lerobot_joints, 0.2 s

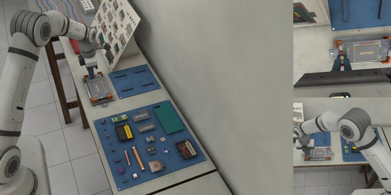R joints -52 44 86 0 50 50, 433 483 33, -1 -1 -100, 3 -100 1, 9. Torso joints 440. Camera 291 -598 965, 26 66 -71, 94 -35 2
{"j1.pos": -52.3, "j2.pos": 44.3, "j3.pos": 86.1, "j4.pos": 0.1, "j5.pos": 50.2, "j6.pos": 50.4, "grip.pos": 8, "t1.pos": 439.8}

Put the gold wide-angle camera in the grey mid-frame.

{"j1.pos": -52.3, "j2.pos": 44.4, "j3.pos": 86.0, "j4.pos": 0.1, "j5.pos": 50.2, "j6.pos": 50.4, "grip.pos": 22, "t1.pos": 439.8}
